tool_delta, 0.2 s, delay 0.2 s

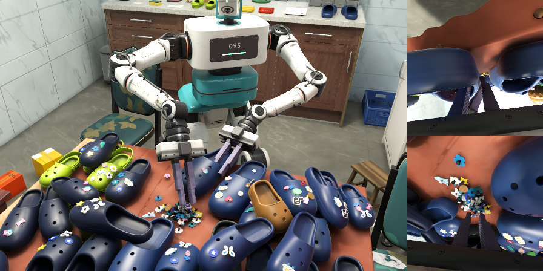R -46 679 768, 15 74 -66, 90 18 41, 19. L 42 694 926, -54 36 -76, 82 0 -58, 24. Camera 732, 0 52 85, 100 0 0

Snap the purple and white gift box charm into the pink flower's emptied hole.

R481523437504507503497 L500502500500500500494
